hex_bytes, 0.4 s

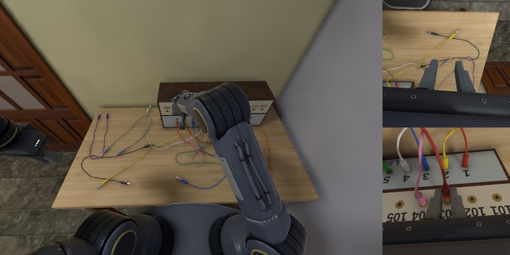R -34 607 560, -2 87 50, -100 0 -3, 13. L -390 390 193, 0 99 11, -100 0 5, 28. Base. Head 0 52. Camera 773, 0 79 61, 100 0 0

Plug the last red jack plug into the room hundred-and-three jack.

753803856800800800FF180B7FE7FC800800800BDE7FB800800800800
